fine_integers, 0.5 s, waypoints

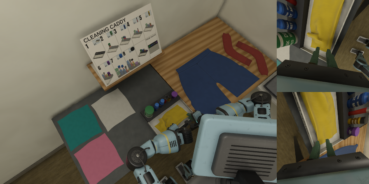R 397 -252 63, 56 0 -83, 83 0 56, 20. L 402 -67 88, 39 0 -92, -92 -5 -39, 23. Base. Camera 369 233 1210, 32 -24 -92, -60 -80 0
39699,-25239,6273,18859,18881,5747,2035,40196,-6653,8804,-20524,19610,-4150,2328,0,0,0

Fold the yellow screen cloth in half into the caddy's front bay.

39758,-25328,8240,19787,19800,4412,2035,41317,-6482,10149,-24189,17821,-3151,2328,8,10,0
